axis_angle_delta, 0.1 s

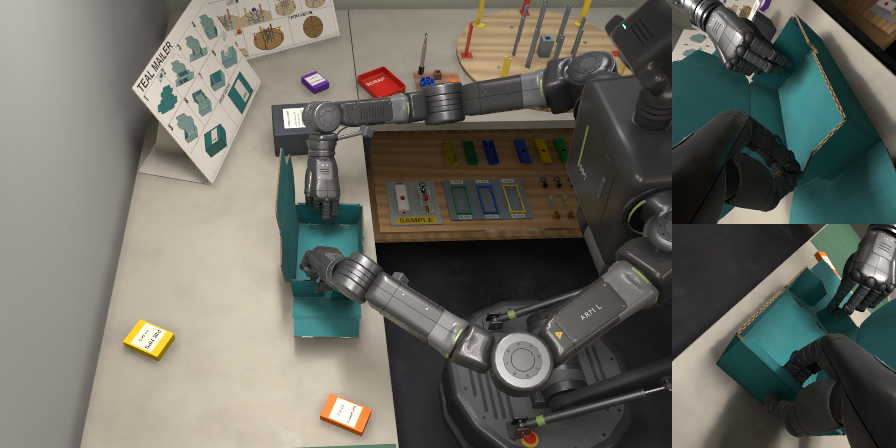R 604 -134 798, 7 1 -100, -7 100 0, 3, tips 22 39 123, 22 59 124, 6 56 124, -10 43 56, -22 42 51. L 630 79 813, 35 -6 -94, -10 99 -10, 0, tips 14 -41 123, 24 -50 125, 6 -55 125, -10 -40 62, -21 -40 56. Base. Camera 664 887 1922, -5 -66 -75, -100 5 2

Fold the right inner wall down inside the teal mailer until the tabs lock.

right position: -0.1 -0.1 -0.8; rotation: -0.67 0.62 -0.40 0.5; gripper: 0.0; thumb: 0.2 1.5 -0.6; index: 0.0 -0.3 -0.1; middle: -0.1 -0.9 -0.3; ring: 0.0 0.0 0.1; little: 0.0 0.0 0.0
left position: 0.1 0.0 0.0; rotation: 0.39 -0.22 0.90 0.1; thumb: 0.7 -3.6 -2.2; index: -0.6 1.9 -1.0; middle: -0.1 1.8 -1.1; ring: 0.0 0.0 -0.3; little: 0.0 0.0 -0.2
base: 0.0 0.0 0.0
